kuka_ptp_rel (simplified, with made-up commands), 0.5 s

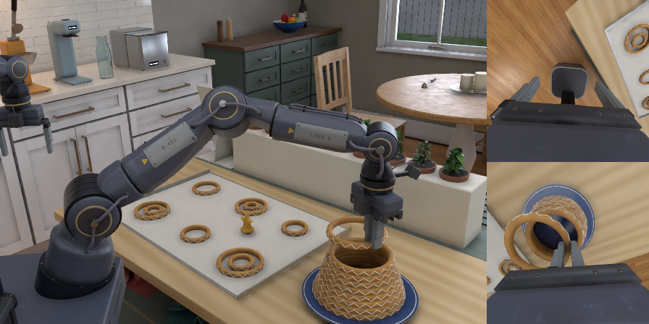R joints 75 41 -46 48 35 81 -39, 23 -784 165, 0 0 -100, -93 -35 0, 12. L joints -34 28 -6 88 -15 74 34, 443 49 275, 0 0 -100, 0 -100 0, 110. Torso joints 504. Base. Camera -877 -462 728, 93 -5 -37, -8 -100 -4

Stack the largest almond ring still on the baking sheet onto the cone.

R: PTP_REL {A1 3.13, A2 1.64, A3 0.72, A4 -1.31, A5 0.90, A6 -0.66, A7 -1.25}
R: GRIP(0.0)
